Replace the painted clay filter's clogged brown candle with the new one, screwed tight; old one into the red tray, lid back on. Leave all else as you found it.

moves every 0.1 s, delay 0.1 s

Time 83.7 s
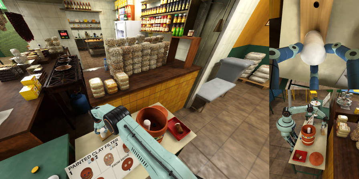C535 R427696363500600500529500404044t500468646i525516646m476514646e482589313

R500490500
R502482500
R504474500
R509462500
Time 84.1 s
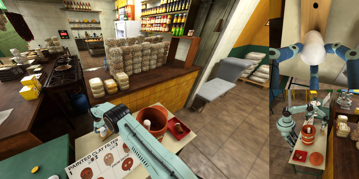C535 R428690363500600500529500404044t500468646i525516646m476514646e483586313

R516455500
R524450500
R530449500499501499500
R535448500499502499500
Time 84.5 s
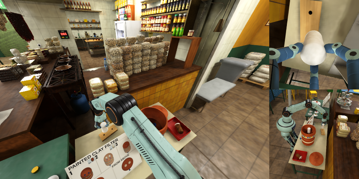C535 R436670363500600501529501404044t500468646i525516646m476514646e489569311

R539450500500502500500
R541451500500503500500
R542452500499503499500
R543453500499503499500
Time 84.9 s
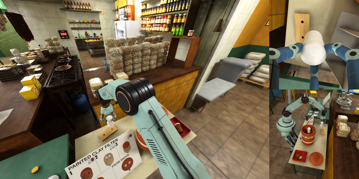C535 R453649363499600500525501403044t500468646i525516646m476514646e502548306

R544454500500504499500
R546454500500505499500
R546457500499506499500
R548458501499506499500
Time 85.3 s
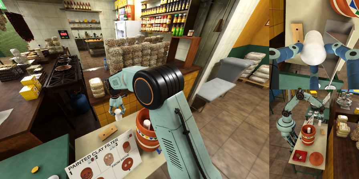C535 R473629362500600501519501402044t500468646i525516646m476514646e516534298

R551460500500506499500
R553465499500507500500
R554470499499508500500
R558477499499510499500
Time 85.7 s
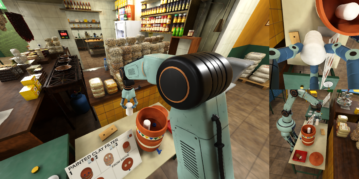C535 R495613362499600500509500400044t500468646i525516646m476514646e529524289

R560484498500511499500
R562491497500512499500i469479480
R562498497500512499500
R556503498500511499500
